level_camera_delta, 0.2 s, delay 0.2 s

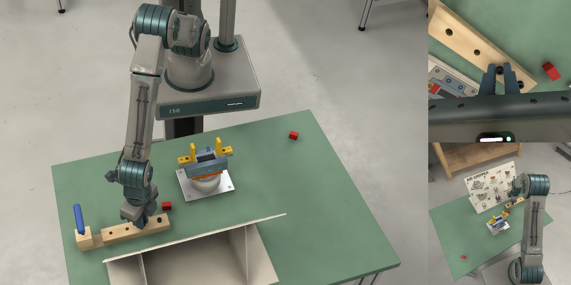R -162 1254 779, 0 100 0, 46 0 89, 12. Base. Camera 1292, 2 76 65, 100 -3 0

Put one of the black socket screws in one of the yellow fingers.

R506455507500496500488 B500500500
